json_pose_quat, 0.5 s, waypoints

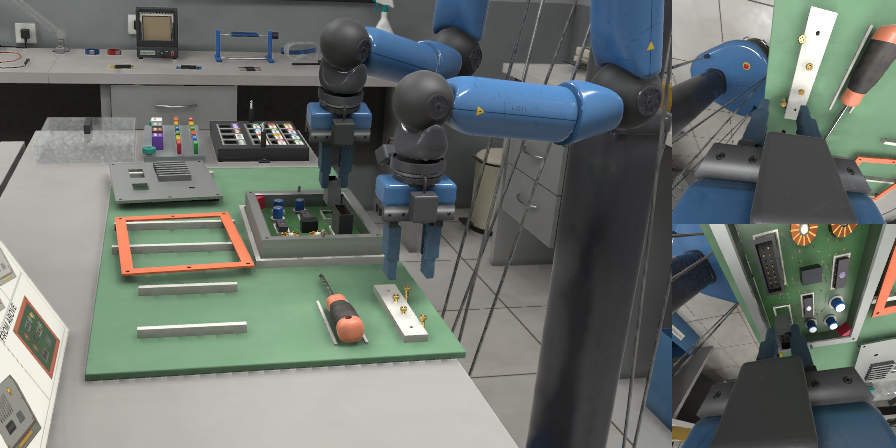R 357 -26 956, 0 -17 -99, 100 0 0, 21. L 313 263 919, 0 0 -100, 100 1 0, 41. Base. Camera 637 1238 1342, -21 -92 -34, -98 20 5
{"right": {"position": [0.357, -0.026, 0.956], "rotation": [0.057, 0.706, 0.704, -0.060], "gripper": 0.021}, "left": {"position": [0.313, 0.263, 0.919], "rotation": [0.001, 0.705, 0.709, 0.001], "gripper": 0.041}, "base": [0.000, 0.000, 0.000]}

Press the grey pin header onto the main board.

{"right": {"position": [0.357, -0.027, 0.943], "rotation": [0.058, 0.702, 0.707, -0.061], "gripper": 0.000}}
